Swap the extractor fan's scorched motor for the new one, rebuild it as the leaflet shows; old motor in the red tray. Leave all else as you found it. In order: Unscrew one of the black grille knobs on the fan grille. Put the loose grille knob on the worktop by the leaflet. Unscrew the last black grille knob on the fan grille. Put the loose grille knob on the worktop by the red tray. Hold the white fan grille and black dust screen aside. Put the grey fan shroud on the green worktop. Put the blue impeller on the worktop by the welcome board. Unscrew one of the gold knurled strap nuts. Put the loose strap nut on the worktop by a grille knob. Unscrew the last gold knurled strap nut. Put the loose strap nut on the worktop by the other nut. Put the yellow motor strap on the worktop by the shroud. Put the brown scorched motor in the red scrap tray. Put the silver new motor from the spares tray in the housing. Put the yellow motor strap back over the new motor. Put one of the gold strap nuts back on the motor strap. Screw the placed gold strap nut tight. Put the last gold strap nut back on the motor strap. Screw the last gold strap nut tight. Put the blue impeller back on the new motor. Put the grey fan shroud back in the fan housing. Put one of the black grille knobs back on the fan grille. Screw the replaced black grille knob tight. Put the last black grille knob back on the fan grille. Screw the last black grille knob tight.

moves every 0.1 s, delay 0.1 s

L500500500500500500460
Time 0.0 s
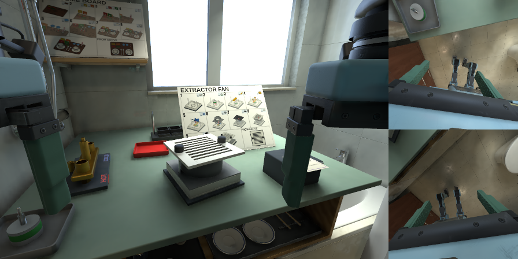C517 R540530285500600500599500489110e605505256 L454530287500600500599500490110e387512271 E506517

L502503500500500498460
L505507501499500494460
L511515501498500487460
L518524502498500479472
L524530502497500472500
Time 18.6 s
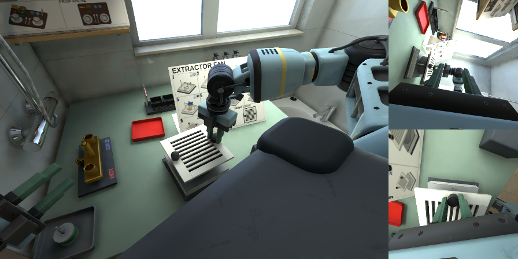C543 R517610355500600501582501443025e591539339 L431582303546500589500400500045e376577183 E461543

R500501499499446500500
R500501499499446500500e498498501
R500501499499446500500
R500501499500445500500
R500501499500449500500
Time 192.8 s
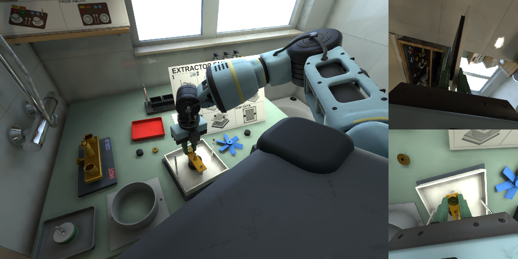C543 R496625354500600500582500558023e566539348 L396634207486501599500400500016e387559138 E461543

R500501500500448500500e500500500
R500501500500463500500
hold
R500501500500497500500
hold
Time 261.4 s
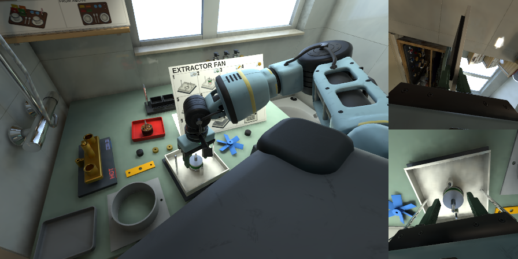C543 R502626345499600500418500443063e573544347 L397634207486500599500400500016e387559138 E461543

R498464500500461500500
R494465500500454500500
R490469500500452500480e494486500
R481474499500459500500e483484502
R469476499500469500500e471486505
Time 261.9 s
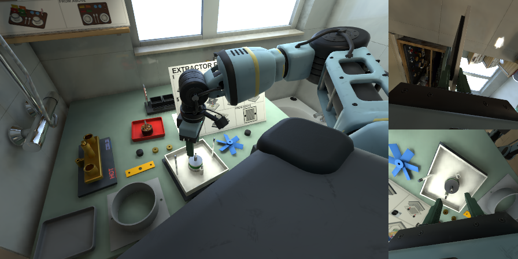C543 R499608345499600500480500402046e575536346 L397634207486501599500400501016e387559138 E461543

R458482499500478500500
R452491499500484499500
R448496499500487500500
R448500498500488500500
R449504499500488501500
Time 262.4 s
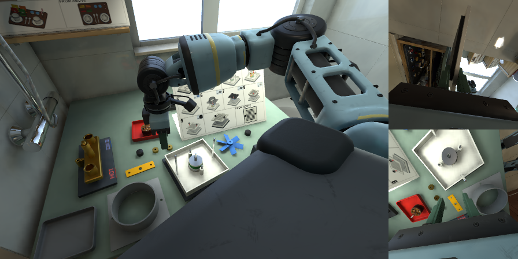C543 R475601344500600500516500401043e553532348 L397634207486501599500400501016e388559138 E461543

R449509499500487501500
R456521499500487500500e455511493
R466535499500488500500e463517493
R479543500501490501500
R491543500501493501500
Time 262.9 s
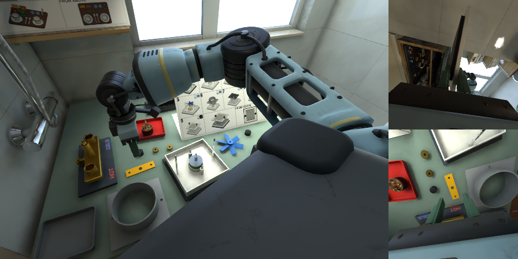C543 R452612343501600499538499408043e528537345 L397634207486501599500400501016e388559138 E461543

R499534501500495501500
R501523500500497501500
R500512501
R500505500
hold
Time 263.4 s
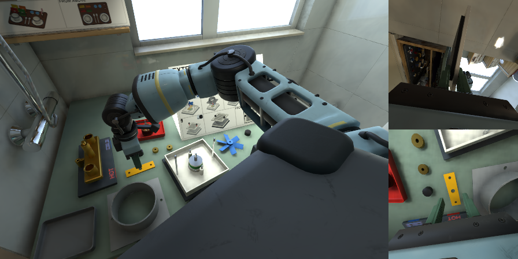C543 R450625343500600500544500410043e524546345 L397634207486501599500400500016e387559138 E461543

hold
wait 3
R500500500500499500500
hold
hold
hold
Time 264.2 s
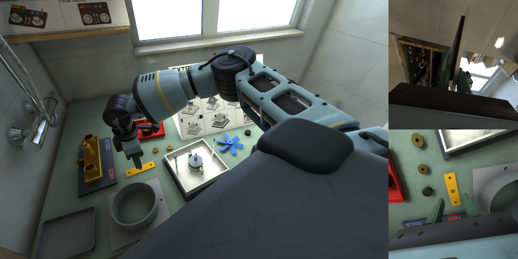C543 R450625343499600500545500411043e524546345 L397634207486501599500400501016e387559138 E461543

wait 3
R501507500
R501515501
R501523501
R501526501500501500500
R501522500
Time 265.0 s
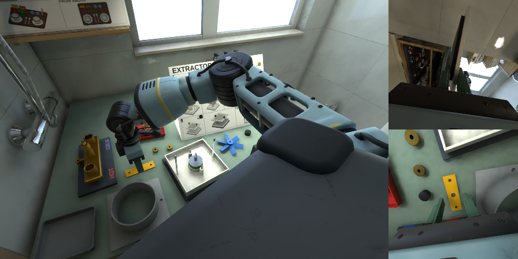C543 R451633344500600500545500411043e523549344 L397634207486501599500400501016e387559138 E461543

R500514500
R500507500
hold
hold
R500502500500500500460
R500502500500500500460
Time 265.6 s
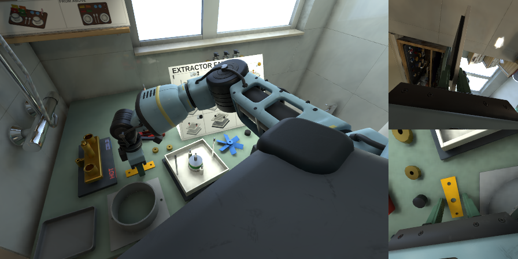C543 R451638344499600500544500410044e522553344 L397634207486501599500400500016e387559138 E461543

R500502500500500500460
R500502500500500500471
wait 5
R500501500
R500496500500501500500
R500487500500503500500
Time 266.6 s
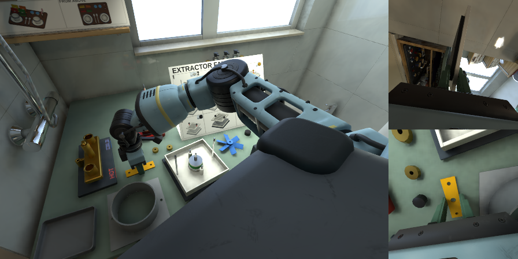C543 R451638344500600500544500410029e522553344 L397634207486501599500400501016e387559138 E461543

R500472501500510500500
R500460500500517500500
R502452500500523500500e508470502
R506448500499527499500
R517451501499530499500
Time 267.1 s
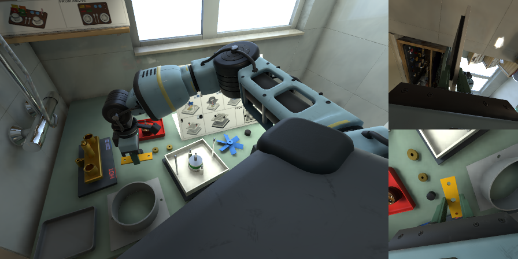C543 R451619344499600501517501401029e525544345 L397634207486500599500400500016e387559138 E461543

R530461501500532499500
R543475502500531500500
R551487502500530500500
R555496501499528500500
R554499501499526499500e552495500
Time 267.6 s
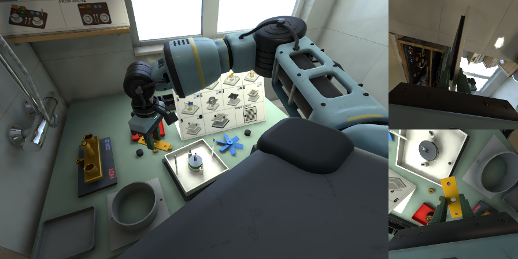C543 R472604344499600501461500408029e544533348 L397634207486501599500400500016e387559138 E461543

R554500502500525499500
R553502502500525499500
R545512501500526500500
R534521501500525500500
R520522500499519499500
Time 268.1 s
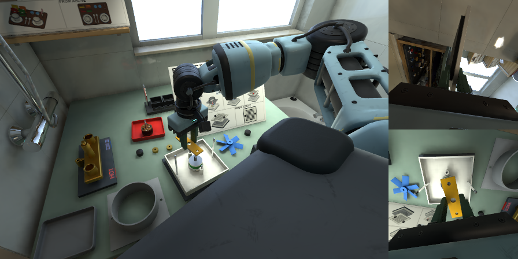C543 R498607345499600500423500437029e572534346 L397634207486500599500400500016e387559138 E461543

R507515500500510499500
R501509500500505500500
hold
R500501500500500500500
hold
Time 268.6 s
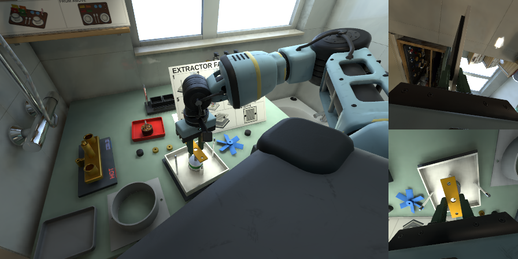C543 R502613345499600500414499449029e576537345 L397634207486501599500400500016e387559138 E461543

hold
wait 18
R501504500500501500500
R501508500
R501509500
R500508500e497500501
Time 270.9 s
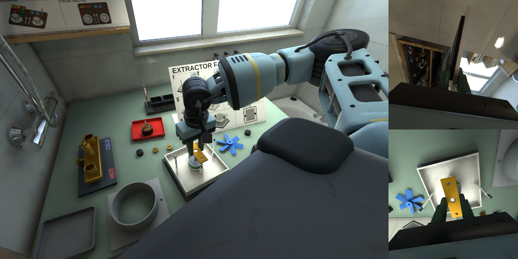C543 R502615345500600500414500449029e576538346 L397634207486501599500400501016e387559138 E461543

R500509500e497500501
R500510500
R500512500
R500514500
R500514500
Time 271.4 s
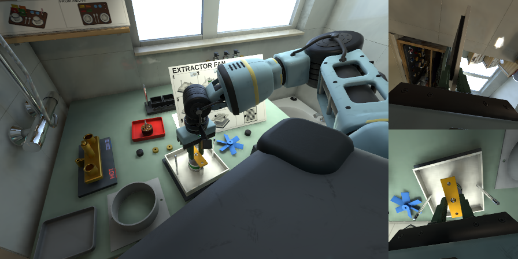C543 R502620345500600500414500449029e574539346 L397634207486501599500400500016e388559138 E461543

R500511500
R500509500
R500507500
R500504500
hold
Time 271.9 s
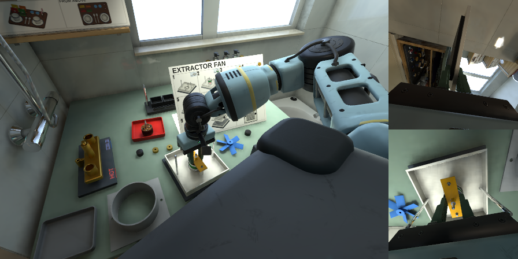C543 R502626345500600500414500449029e573541347 L397634207486501599500400501016e388559138 E461543

hold
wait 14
R500501500500500500515
hold
hold
hold
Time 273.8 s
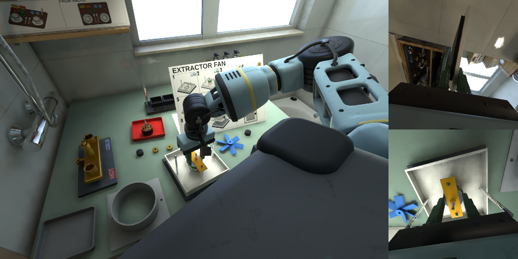C543 R502626345500600500414500449044e573542347 L397634207486501599500400500016e388559138 E461543

R501497500
R501491500
R498484502500492500500
R494477506500477500500
R485479513500463500500e488488502
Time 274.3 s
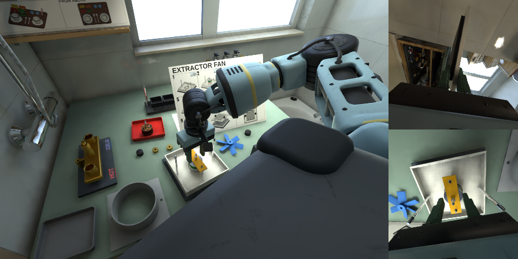C543 R501621346500600500419500442044e574540346 L397634207486501599500400500016e387559138 E461543

R474488523500455500500e474491505
R466496529500453500492e466497506
R464499532500453500500e463501505
R466502530500454500500
R468505528500454501500
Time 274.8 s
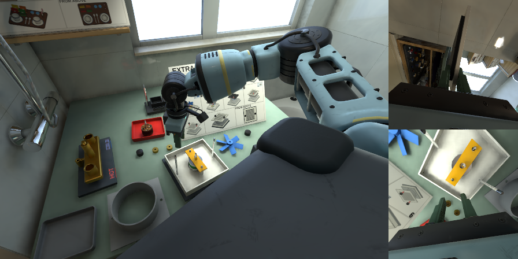C543 R486617359500600500488500401036e560538349 L397634207486501599500400500016e387559138 E461543

R472509525500454501500
R480517518501456500500
R488521510501463500500
R495518505500475501500
R499512502500486501500
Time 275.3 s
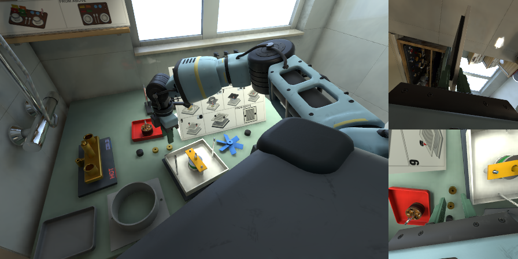C543 R475624369500600500559500420036e545544349 L397634207486501599500400501016e387559138 E461543

R501506501501494500500
R500503500500498500500
hold
R500500499500500500500
hold
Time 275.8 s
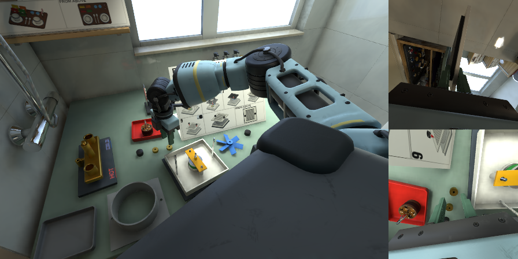C543 R474626369500600500566500425036e544546349 L397634207486501599500400501016e387559138 E461543

R501500500
hold
hold
hold
R501501500
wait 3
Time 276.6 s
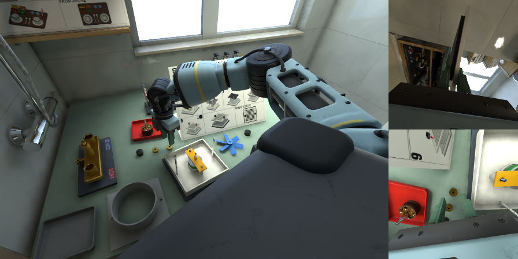C543 R475627369500600500566500425036e545546349 L397634207486501599500400501016e387559138 E461543

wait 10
R500505500
R501512500e497503500
R501520500e495506500
R500522500
R500519500
R500512500
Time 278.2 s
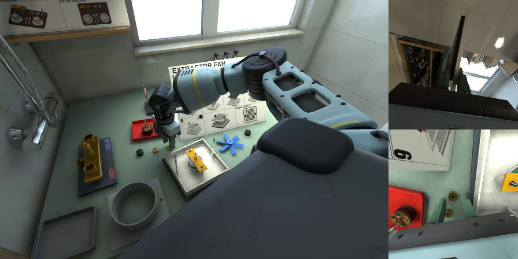C543 R475634369500600500566500425036e543549349 L397634207486501599500400501016e387559138 E461543

R500506500
R500503500
hold
hold
R500500500500500500464
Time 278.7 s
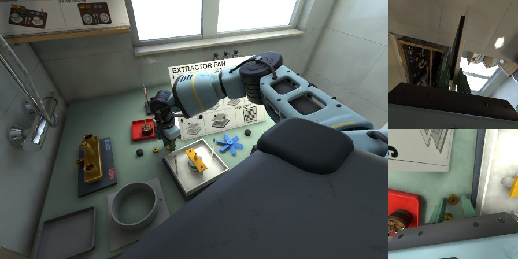C543 R475637369500600500566500425036e542551349 L397634207486501599500400500016e387559138 E461543

hold
hold
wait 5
R500499500
hold
hold
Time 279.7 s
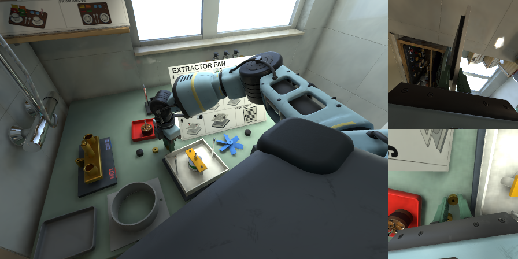C543 R475637369500600500566500425023e542551349 L397634207486501599500400501016e387559138 E461543

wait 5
R500495500500498500500
R500489500500495500500
R500481500500483500500
R501476498500470500500
R504473497500461500500
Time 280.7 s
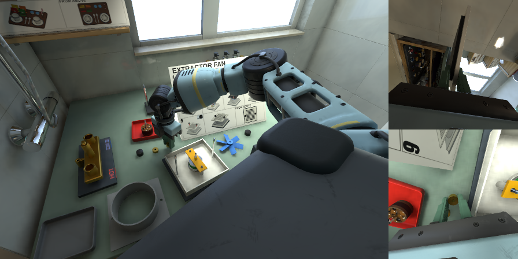C543 R475631369500600500579500438023e543549349 L397634207486501599500400501016e387559138 E461543

R507474495500455500500
R510477493500453500500
R514481491500454500500e517488500
R517485489499454500500
R520488487499453500500
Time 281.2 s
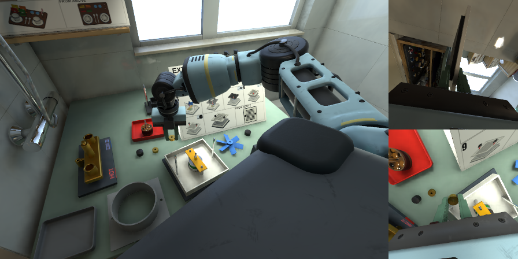C543 R480619365499600501599501516023e551543349 L397634207486500599500400500016e387559138 E461543

R523492484500454499500
R525495482500455500500
R525498482500458500500e526497496
R523500484500463500500e523497496
R516500489500473499500
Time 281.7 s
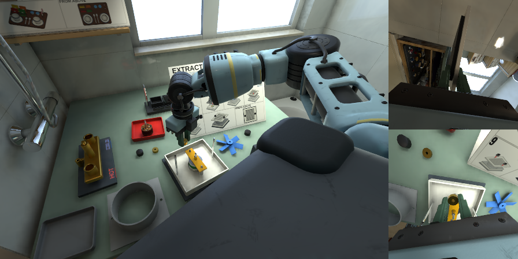C543 R493616357499600500555500583023e565541348 L397634207486500599500400500016e387559138 E461543

R510501493499484499500
R504499497499493500500
R502500499500497500500
hold
hold
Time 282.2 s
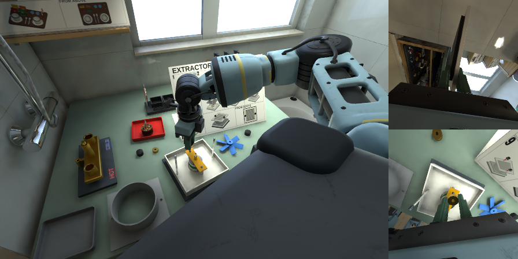C543 R497616354500600500535500593023e570540347 L397634207486501599500400501016e387559138 E461543

hold
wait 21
R500506500
R500511499
R501513499
R500511500
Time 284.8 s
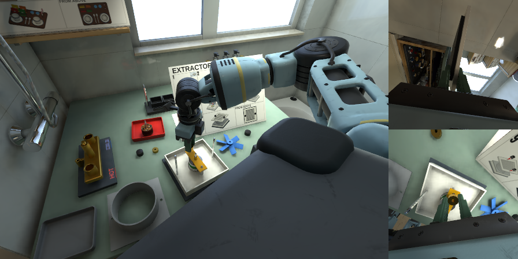C543 R497620354500600500536500593023e570542347 L397634207486501599500400501016e387559138 E461543

R500510500
R500509500
R500505500
hold
hold
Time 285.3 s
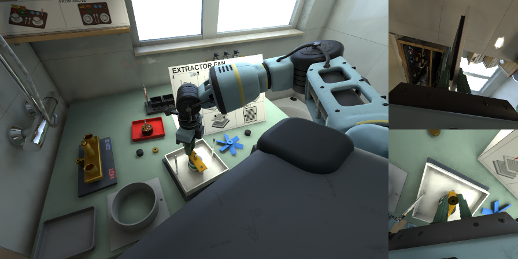C543 R497624354500600500536500593023e569544348 L397634207486501599500400501016e387559138 E461543

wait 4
R500501499500522500500
R500501499500545500500e500499500
R500501500500554500500
R500501500500554500500
R501501500500555500500
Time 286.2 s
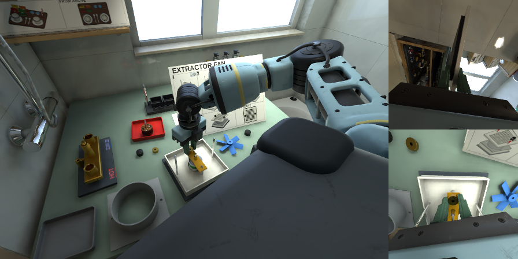C543 R497624354500600500577500564023e569543348 L397634207486501599500400501016e387559138 E461543

R501501500500554500500e500499500
R501501500500554500500
R501501500500554500500
R501501500500554500500
R501501500500554500500e500500500
